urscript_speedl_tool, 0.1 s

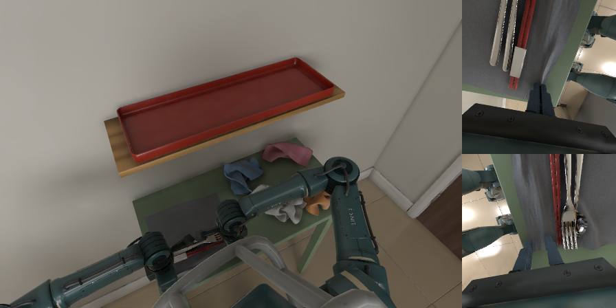R -7 811 334, 0 100 -1, -45 1 89, 26. L -186 822 254, 0 100 0, 44 0 -90, 2. Base. Camera 836, -1 75 67, 100 1 0

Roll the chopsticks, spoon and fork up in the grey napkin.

speedl(in_tool([0.002, -0.007, 0.000, 0.00, 0.00, 0.00]), a=5) # right
rq_move(194) # right
speedl(in_tool([0.000, 0.000, 0.000, 0.00, 0.00, 0.00]), a=5) # left
rq_move(247) # left
set_base([0.000, 0.000, 0.00])
